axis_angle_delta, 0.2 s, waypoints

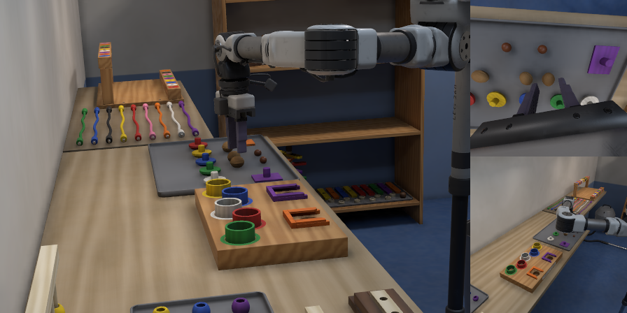R 668 -135 56, 0 1 -100, -28 96 1, 40. Base. Camera 920 1574 481, -14 -96 -25, -99 15 -5

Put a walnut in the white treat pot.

position: 0.2 -0.1 -1.9; rotation: 0.06 0.04 -1.00 6.5
base: 0.0 0.0 0.0
